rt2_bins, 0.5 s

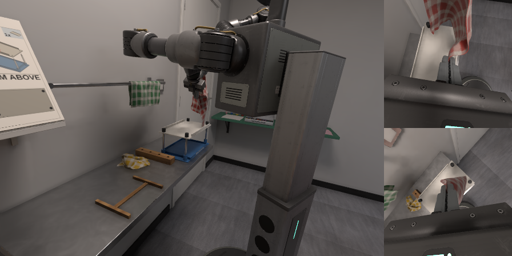R 582 -125 479, 45 5 -89, -8 -99 -9, 2. L 481 -6 363, 42 -51 -75, -86 -48 -16, 2. Base. Camera -382 667 487, 76 -58 -28, -59 -81 7

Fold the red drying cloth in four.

0 122 121 117 135 151 70 248 119 140 140 156 141 134 248 128 128 128
